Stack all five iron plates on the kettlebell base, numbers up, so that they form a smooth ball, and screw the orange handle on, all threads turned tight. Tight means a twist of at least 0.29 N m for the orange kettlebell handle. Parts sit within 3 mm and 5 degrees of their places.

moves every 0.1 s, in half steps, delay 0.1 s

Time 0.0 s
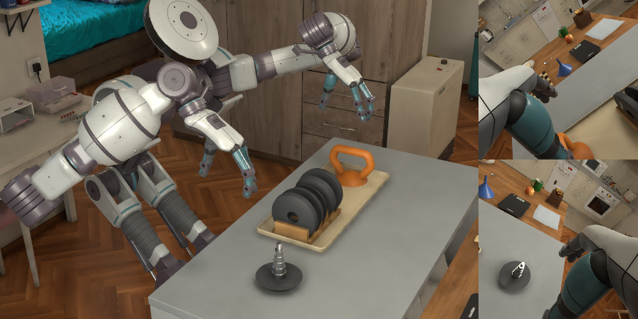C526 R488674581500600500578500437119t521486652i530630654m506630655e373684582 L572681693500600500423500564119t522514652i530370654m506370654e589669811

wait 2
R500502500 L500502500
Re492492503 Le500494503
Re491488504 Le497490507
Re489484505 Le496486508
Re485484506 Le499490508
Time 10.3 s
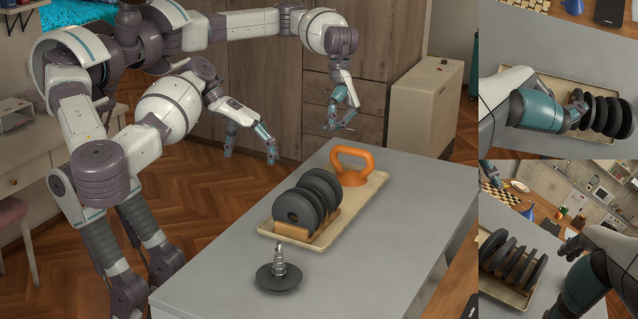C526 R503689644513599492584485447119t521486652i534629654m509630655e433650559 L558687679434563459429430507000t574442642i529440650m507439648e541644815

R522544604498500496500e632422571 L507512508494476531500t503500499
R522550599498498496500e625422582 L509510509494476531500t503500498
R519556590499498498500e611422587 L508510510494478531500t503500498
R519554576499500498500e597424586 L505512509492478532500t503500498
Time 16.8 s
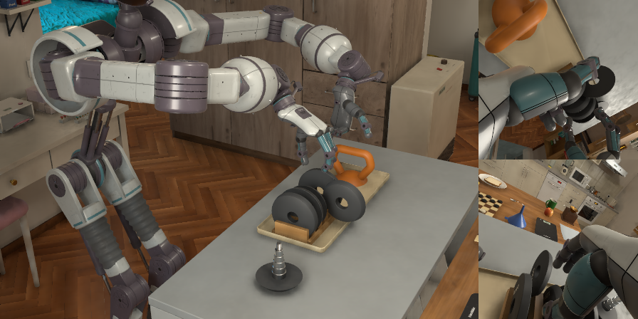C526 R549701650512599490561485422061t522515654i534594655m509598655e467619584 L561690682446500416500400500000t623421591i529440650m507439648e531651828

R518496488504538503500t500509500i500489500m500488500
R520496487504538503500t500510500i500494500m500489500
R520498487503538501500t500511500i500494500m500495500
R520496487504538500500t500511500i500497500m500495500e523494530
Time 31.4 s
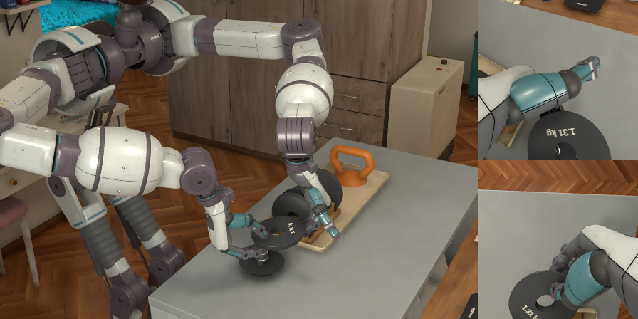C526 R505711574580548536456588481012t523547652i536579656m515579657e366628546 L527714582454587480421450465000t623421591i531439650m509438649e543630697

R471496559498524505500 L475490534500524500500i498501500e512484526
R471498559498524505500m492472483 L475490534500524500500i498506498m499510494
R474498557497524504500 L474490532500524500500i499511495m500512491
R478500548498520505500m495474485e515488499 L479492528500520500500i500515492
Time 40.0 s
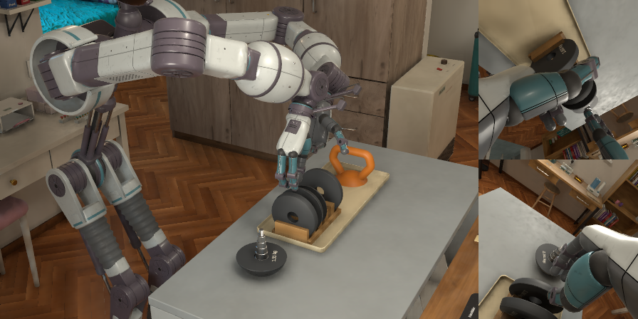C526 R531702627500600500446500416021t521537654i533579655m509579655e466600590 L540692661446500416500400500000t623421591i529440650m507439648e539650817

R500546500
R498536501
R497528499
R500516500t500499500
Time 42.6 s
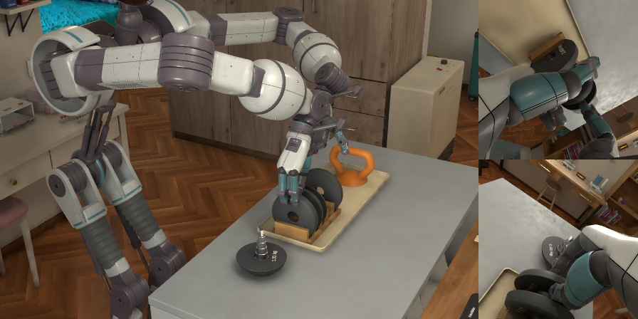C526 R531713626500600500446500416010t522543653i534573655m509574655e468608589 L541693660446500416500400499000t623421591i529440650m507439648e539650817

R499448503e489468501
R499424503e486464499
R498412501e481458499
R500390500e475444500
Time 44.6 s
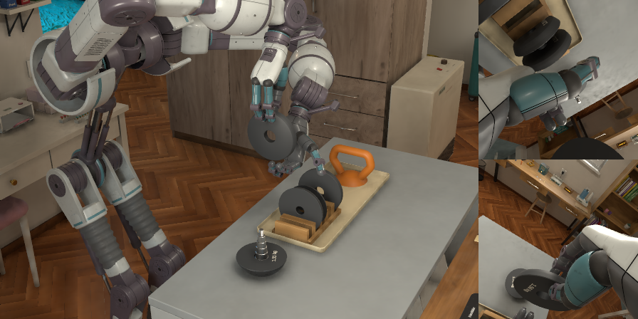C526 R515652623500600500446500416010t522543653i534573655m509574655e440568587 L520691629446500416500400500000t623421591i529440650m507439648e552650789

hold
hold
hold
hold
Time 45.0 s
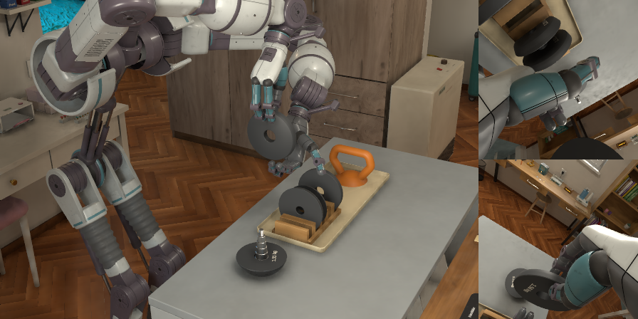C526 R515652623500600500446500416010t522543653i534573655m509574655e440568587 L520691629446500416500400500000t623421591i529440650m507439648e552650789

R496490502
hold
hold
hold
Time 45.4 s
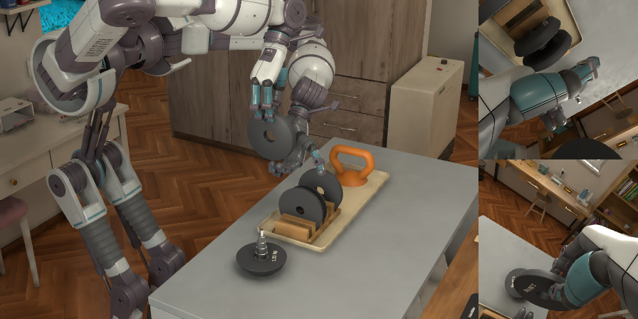C526 R515652623500600500446500416010t522543653i534573655m509574655e440568587 L520691629446500416500400500000t623421591i529440650m507439648e552650789

L495500496
L492500489
L484500475
L478498464
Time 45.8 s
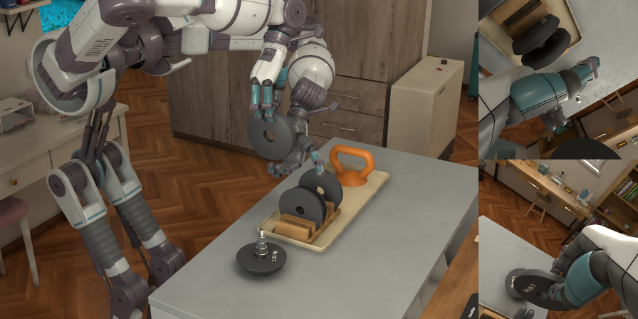C526 R515652623500600500446500416010t522543653i534573655m509574655e440568587 L519692626446500416500400500000t623421591i529440650m507439648e553650786

L471490455
L471478455
L475462463e510476460
L485454476e507470476
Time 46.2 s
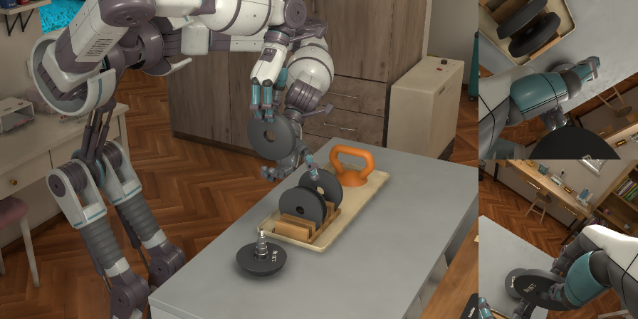C526 R515652623500600500446500416010t522543653i534573655m509574655e440568587 L513688617446500416500400499000t623421591i529440650m507439648e555648777

R496488500502500499500 L493450492e504472491
R495490496504500495500 L497458499e502482499
R489492481515502490500 L503476501500502500500e500494500
R481492465524504482500 L505492497498504501500e500504500
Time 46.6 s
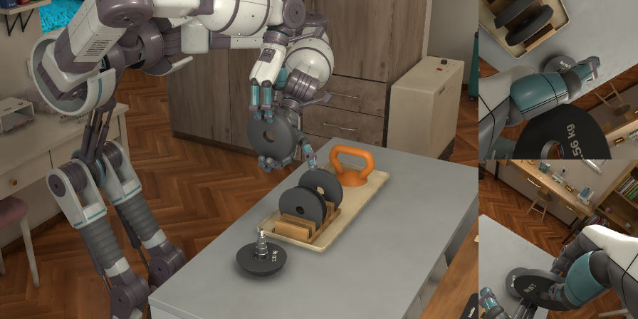C526 R515651622503600504446505416010t521543653i534573655m509574655e436569584 L513680616446500416500400500000t623421591i530438650m507439648e555644775

R473500451532508480500 L504506495500508500500i500504499
R472500449531512478500e410540426 L505506493499512498500i500505498
R474500453530514479500e409538433 L507502492499514498500i500506497
R473506460529516477500e410542440 L509504495500516500500i500506497
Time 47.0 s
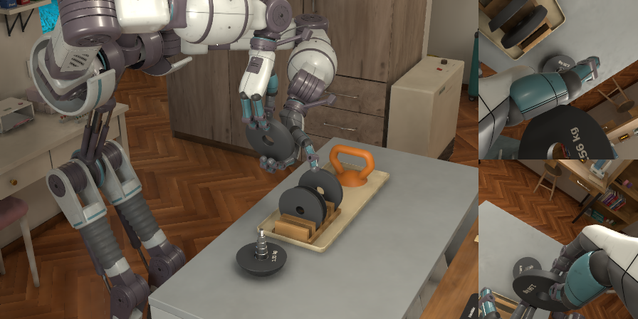C526 R511653613518595524443530424010t521544653i534573655m509574655e419576569 L514681615440500420500400500000t623421591i530441649m507439648e556647773

R474510464527518478500e408544443 L511502494500518500500i500504498
R471512463526520477500e410552449 L510502490502520499500i500502499
R471512463524522478500e409550454 L507502485509520491500i500499500
R469516464523522479500e412552459 L507502483515522482500i500498501
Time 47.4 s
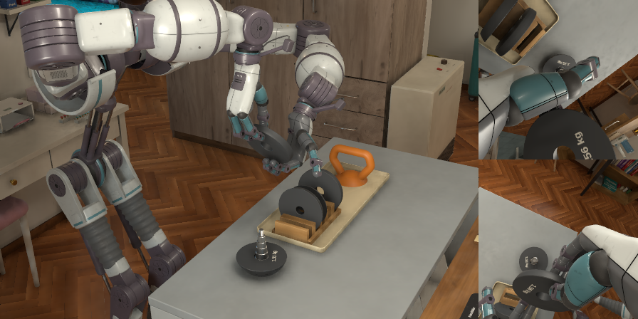C526 R507657607536586537440551439010t521544653i534573655m509574655e402587559 L516683613430503429498400497000t623421591i530441649m507439648e556649767

R469518469520522478500e417548468 L507498480519522476500i499497501
R470520473516522480500e421548472 L507500480521522475500
R472522479515524482500e429542479 L507500480520522473500i499502499
R476524481514524483500e434538484 L507500480520522473500i499507498m499501499
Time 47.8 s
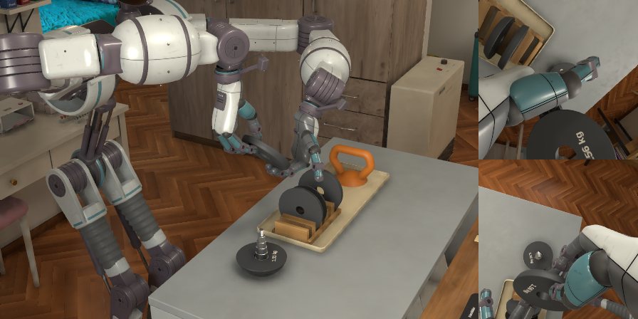C526 R503661602551576539440564453010t521544653i534573655m509574655e390594554 L517684610422521440483402487000t623421591i529436651m507438649e557643756

R476528481510524485500e440536487 L509502479519524472500i500511496m499503498
R475532484508522486500e444534489 L507502476517524473500i501512495m499504497
R476534486507522487500 L504500475516522471500i501514493m500504497
R477538487505522488500t504529488m498482492 L502502474515522469500i500514493m501504498
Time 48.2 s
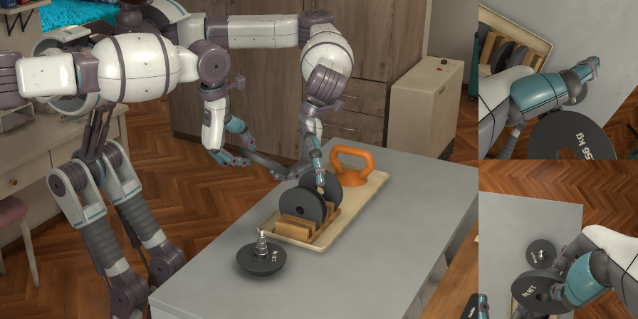C526 R499668597566567534441574469009t521545652i534574655m510576655e375603550 L519687605420544459461410479000t623421591i531441650m505439648e556632738

R481544490506522490500 L502502474512522468500i498512493
R483550493506522490500t505527489m498480490 L502506474511522466500i497509495
R485552494504520491500 L500510475511520466500i498505497m501502499
R487552493503520489500t507526490i497481493m499477488 L499510473510518465500i500501500m501501500
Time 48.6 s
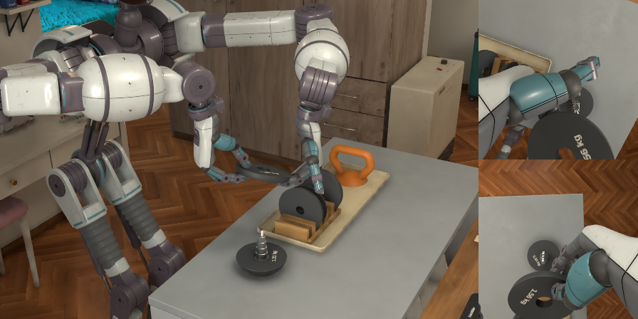C526 R497678595576560526443580481009t518547651i534575655m509579657e368610549 L520690601427564476440423479000t623421591i529444647m506440648e553625724

R487558493503518489500e476528497 L497512474509518463500i501497502m501500500
R488562495503516489500e476530497 L496516477508516461500i499496502m501500499e473456437
R488568495502512487500e477536496 L496522480507514462500i500499501m500502497e473460442
R490574494502510487500t507524491m495475487e480540497 L497528481506510465500i499504499m499506495e474468448
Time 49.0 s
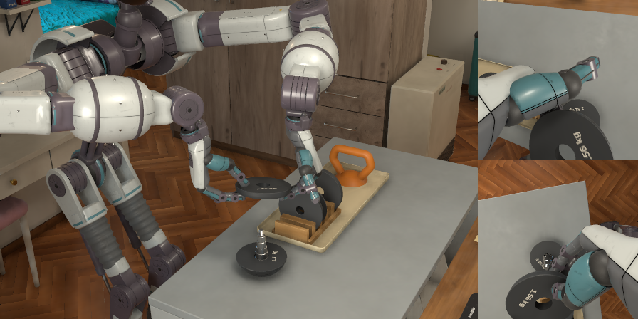C526 R496690593584551518450586489010t519547651i535575656m512579657e362618548 L521696596442581488421441483000t623421591i530434652m508435651e548618712

R493580495503506496500e498530496 L497548486504506477500i499511496m499511493e482496459
R494580494500504504500e520518496 L497562490500504488500i500515493m500514491
R500566496498502508500t508524491i496478492 L500556496i500516493m501514491
R500550500498500508500 L499540498499500498500i500515492m502514490
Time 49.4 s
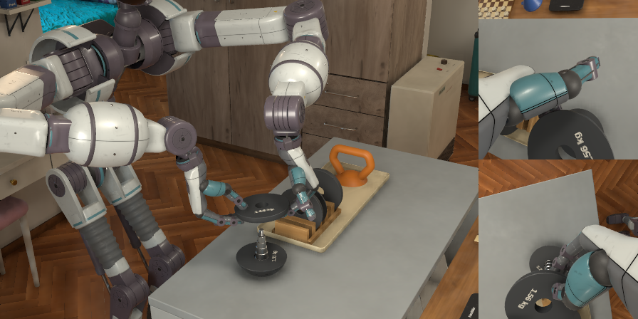C526 R495706591586548516453588492011t519548651i534578656m507580658e362624547 L521709594450586492415450484000t623421591i530439650m506440648e546621705

R499528503 L497518499i499514492
R497518504t509523492i496476491e516508496 L493506499m501510492
Li499508495m501507494
R499504503 Li499503499m501503497
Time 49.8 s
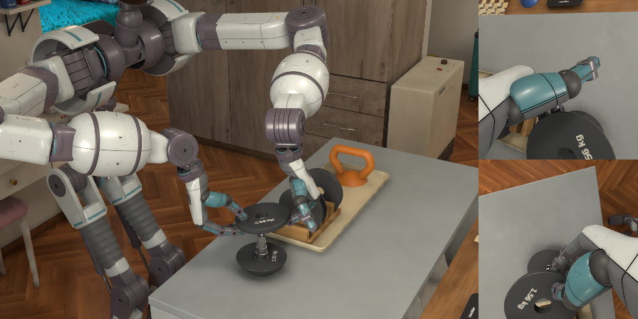C526 R494710591586548516453588492011t519548651i534578657m507580658e362627547 L521714594450586491415450484000t623421591i531445647m506443646e546624705

Li499499502m501500499
Li499496503m501498500
Li499496503m501498501
R499502503 L496492502i498500500
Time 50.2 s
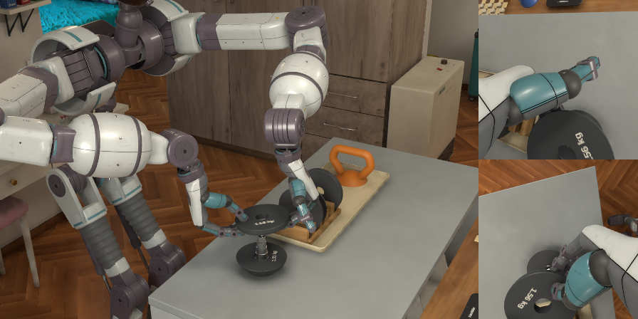C526 R495710591586548516453588491011t520547651i534578656m506579657e363626547 L521713594450586491415450484000t623421591i532435653m507436649e546624705

R497508504t508523492i496475491m501474486 L496498502i497508496m500505498
R497518504 L497508504i497513494m499510495
R497528504 L497514504i499516493m499513492
R498540501 L496520502i500515493m500514491e498504496
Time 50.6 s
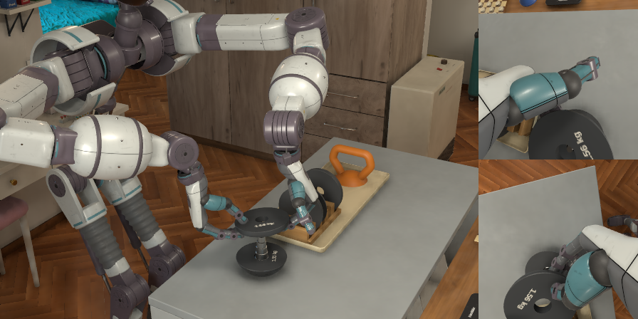C526 R494713591586549516452587491011t520547651i536577656m510579657e363627547 L520715594450586491415449484000t623421591i528435652m506436651e546625705

R500548500 L496526500i501515492m502514490
R500550500 L496532500i500515492m503513491
R501552502t508522493i494474490m497475486e524524494 L496538502
R502548504e525530496 L496538502m502512491
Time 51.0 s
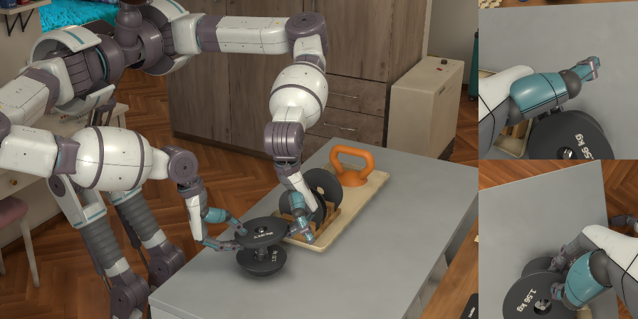C526 R494723591587548516453588492012t521547651i537578657m511580658e365632546 L520725594450586491415449484000t623421591i532444648m506440648e546630704

R504538503e525520496 L496534500i497506497m501510492
R501528502e526508497 L496528500i498502500m500508493
R503520501t509521493m495471484e526502497 L496520500i499499502m500506494
R503514501e523496496 L496516502i499496502m499505494
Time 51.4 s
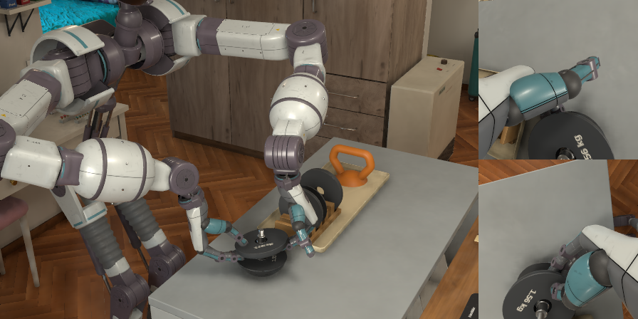C526 R494729591586548516453588491011t521547651i537577656m513580658e366635546 L521732594450586491415449484000t623421591i532443649m508440648e546633703

Rt510523492i493476490m494475486 L496510502i499497502m498505495
L496506502i498500499
Rt510526491i494478491m493477487 Li498506496m501508494
R503502501 Li498507496m501509495
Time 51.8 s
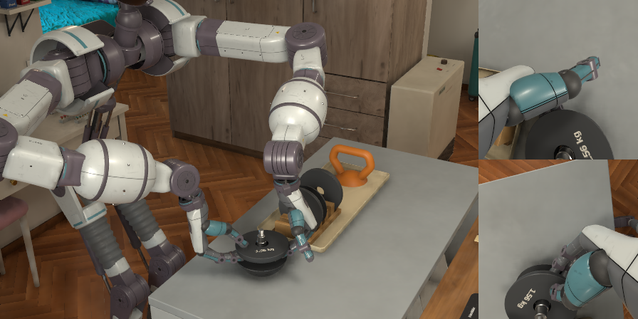C526 R494730591586549516452587491011t521544652i533576656m509576656e367635546 L520735594450586491415449484000t623421591i531436651m506438647e546636702

L498494501i498511494m501510496
Li499514493
Rt508520494i498483494m499483492 Li499513494m500508497
R501502502499500507500t503507498i500494498m500494497 L503492501m499505497
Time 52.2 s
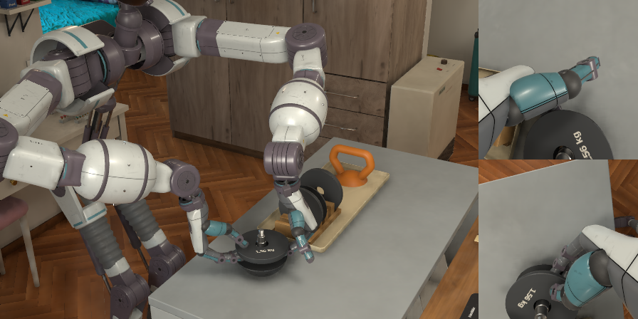C526 R494730591586549516452587491011t521544652i533576656m509576656e367635546 L520735594450586491415449484000t623421591i529439649m508442647e546636702

R500502500498500513500t500499500i500501500m500501500 L505494502i500510497m499502499
R496504497496502523500 L511496503i501508498m499498499
R492504498493502529500i499500500 L518498504i501505499m499494500
R490504499494500531500t500501499i499500499m500501499 L521500505i501502500m498491501
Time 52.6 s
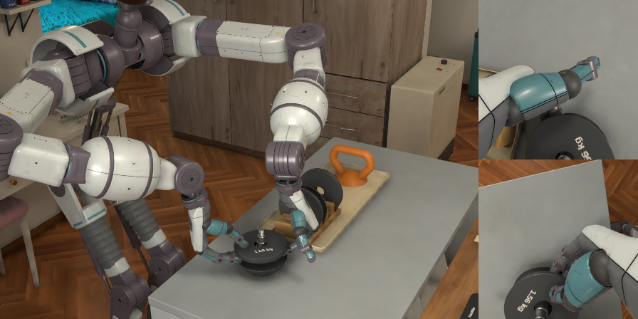C526 R493731591580558515443581489018t520540653i533578656m509578656e372633546 L522735594450586491415450484000t623421591i529443649m507440647e546636703

R488504500494500531500t501500499i499502499m500503499 L521500505i502499500m498492501
R487502498496500525500t501497499i500507499m500506499 L519498506i502497500m498495502e503494505
R490492499498500517500t501496500m500504499 L518498504i501492501m500502501e502496504
R492474498t500496501i501502499m500501499 L518490504i499492501m501505500e502490508
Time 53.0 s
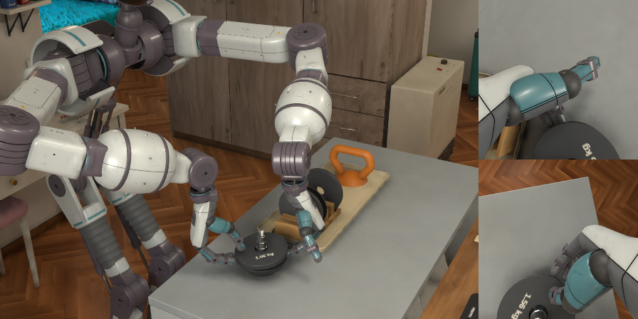C526 R490731591569571513430570487025t521537652i532583655m509583655e380630545 L526736595451586491415450484000t623421591i531438650m505433649e546636704

R493452499t500498501i501498500 L516478505i498497500m502506499
R495424498498500501500i501497500m500498500 L511448503i498503499
R498404501e480464504 L504424503i499505499
R505394504e487456505 L500400500i500505499e502442512
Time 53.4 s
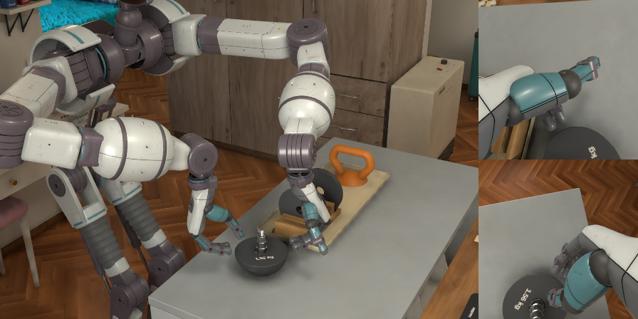C526 R489718590568572513429569487025t521535653i534581655m509581655e376625546 L529727596451586491415450484000t623421591i529438650m507439648e547631706

R512400509499498503500e501456506 L503388501e500436513
R522414520497494506500e528456505 L503386505499500503500e502438520
R536432533494488510500 L505396513499498503500e505448529
R553454551492482514500 L514414529498494508500e512464548
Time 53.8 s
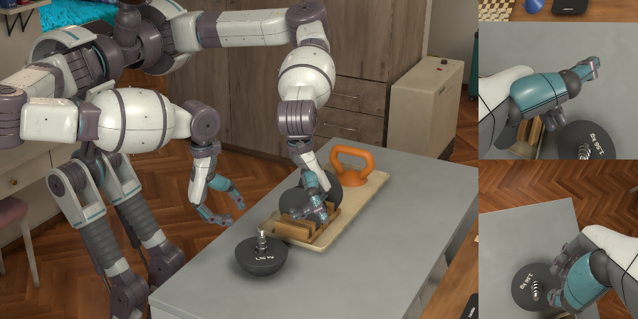C526 R491702593566574513428567484025t521535653i534581655m509581655e377618547 L529707596450586490415450484000t623421591i530440649m507439648e548622709

R568468566489478517500 L520428546493490513500e521478573
R577486579486476521500 L530452572488486520500e531496604
R583494585485474522500 L537470594486482524500e536514633
R585500588483474523500 L541488608483480527500e534530655
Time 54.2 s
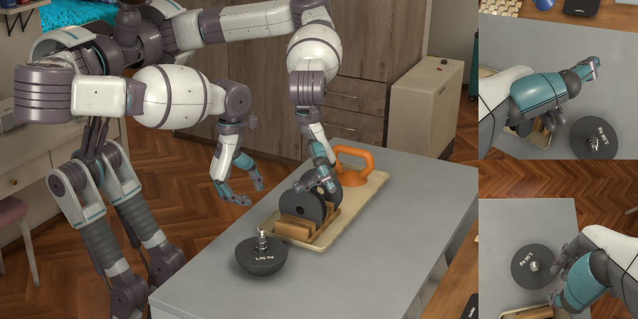C526 R504697606554583516424556467025t521535653i534581655m509581655e401608551 L533694607444581481421441481000t623421591i530440649m507439648e551616723

R584500587483474523500 L541498612481478528500e525538659
R584500587485474522500 L539502613481478528500e514540663
R581500586485472522500 L538504611481478528500e503544660
R581500586485472522500 L538504611481478528500e491546660
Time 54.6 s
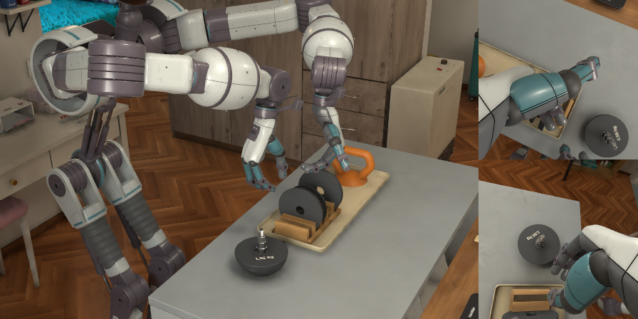C526 R522697626534593515425536445025t521535653i534581655m509581655e443601569 L541692631434563460439423479000t623421591i530440649m507439648e557625762

R581502586485474522500 L539506613482476530500e481546654
R583500585485474522500 L539502613482478530500e470542651
R581502586484474520500 L536506612483478527500e461542642
R580502584484474520500 L536504612483478527500e455538634
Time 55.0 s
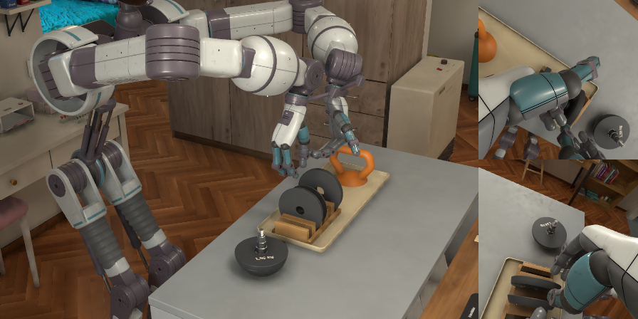C526 R535698641518598510431520431025t521535653i534581655m509581655e462601586 L548692650431546444457412481000t623421591i530440649m507439648e553631785

R576502581485474519500 L535504611481478528500e448532626
R563506570488478516500 L535508611481478528500e443530620
R554500557491482512500e556530581 L533502607480478527500e439524609
R536502537491488509500e536538549 L532504608483478527500e437520598
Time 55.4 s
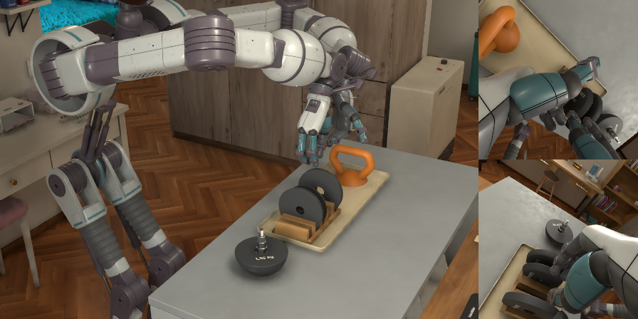C526 R549698656503600503442504419024t521536653i534581655m509581655e481604609 L555692672435525429476404487000t623421591i530440650m507439648e543638812

R520502521496492505500e523534526 L531504604483478527500e437516589
R508500507e509516509 L528504589484482525500e444510574
Re503506501 L521504573487486518500e456506553
R499500498499500498500 L515502549491490512500
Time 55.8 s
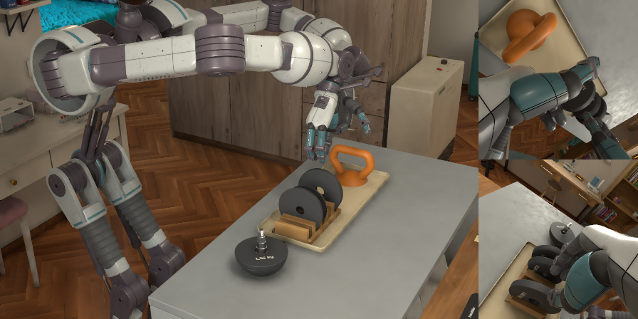C526 R553698661499600500446500416025t521536653i534581655m509581655e486610616 L562692693444504417496400497000t623421591i530440650m507439648e528642832

L510500531495494507500
L506502515
R502500499 L503500505499500503500
R502500499
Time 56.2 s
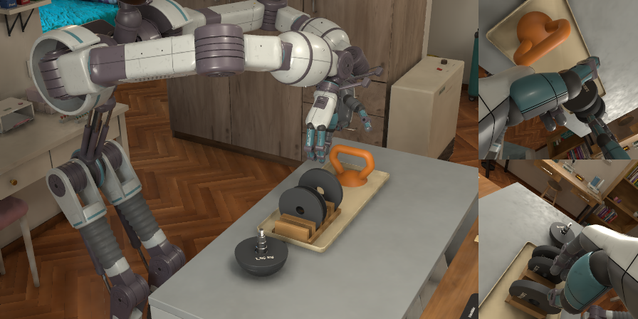C526 R553698660500600500446500416025t521536653i534581655m509581655e486610616 L564692697446500416500400500000t623421591i530440650m507439648e526642835

hold
hold
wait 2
R502500499
hold
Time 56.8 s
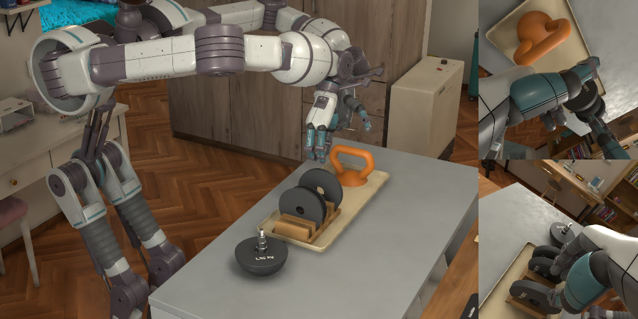C526 R553698660500600500446500416025t521536653i534581655m509581655e486610617 L564692697446500416500400500000t623421591i530440650m507439648e526642835

hold
hold
R500510500e503516496 Lt489517525i500478505m499481506
R500524500e504536491 Lt468532545i500475505m499477506
R498544501e508568485 Lt439541554i500476504m499482504
